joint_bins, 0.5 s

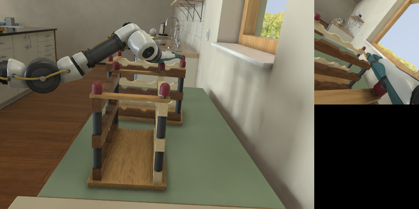R joints 89 8 44 39 -66 -34, 832 -209 252, 41 24 -88, 76 44 47, 30, tips 56 103 75, 27 144 97, 4 153 102, -18 145 98, -40 122 85. Torso joints 180. Base. Camera 306 -1039 455, 50 81 -32, 86 -50 7

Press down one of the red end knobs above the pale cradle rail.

117 129 135 134 132 128 80 128 128 128 128 128 128 128 128 128 128 128 128 128 128 128 128 128 128 128
